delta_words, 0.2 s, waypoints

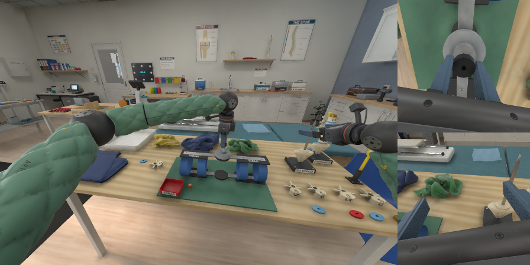R 497 221 521, -5 29 95, 98 -17 10, 110. L 124 323 582, -1 100 0, 33 0 94, 30. Base. Camera 536, 0 41 91, 100 0 0

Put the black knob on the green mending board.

R near 1 tipaway 0 L left 8 up 11 near 18 cw 7 close 4 B499500500
